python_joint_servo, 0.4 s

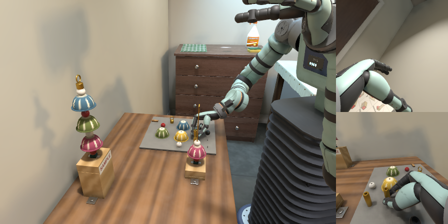R joints 24 32 -48 116 6 -82 149, 482 -84 32, 49 57 -66, 75 -66 0, 1, tips 13 29 104, 13 48 106, 5 37 55. L joints 44 18 18 131 19 -81 105, 546 314 475, 94 -35 1, -33 -88 -34, 81, tips 13 10 103, 18 -89 104, 3 -90 105. Torso joints 234. Base. Camera 690 601 483, -13 -88 -45, -99 16 -1
right.servo_j([0.420, 0.552, -0.842, 2.024, 0.112, -1.430, 2.595])
right.gripper.move(0.001)
right.move_thumb(0.013, 0.029, 0.104)
right.move_index(0.013, 0.048, 0.106)
right.move_middle(0.005, 0.037, 0.055)
left.servo_j([0.764, 0.318, 0.311, 2.293, 0.339, -1.413, 1.830])
left.gripper.move(0.081)
left.move_thumb(0.013, 0.010, 0.103)
left.move_index(0.018, -0.089, 0.104)
left.move_middle(0.003, -0.090, 0.105)
torso.move(0.234)
base.move(0.000, 0.000, 0.000)

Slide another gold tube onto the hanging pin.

right.servo_j([0.519, 0.475, -0.747, 2.148, 0.335, -1.680, 2.518])
right.gripper.move(0.000)
right.move_thumb(0.014, 0.037, 0.102)
right.move_index(0.014, 0.041, 0.103)
left.servo_j([0.764, 0.318, 0.311, 2.293, 0.338, -1.411, 1.830])
left.move_middle(0.003, -0.089, 0.105)
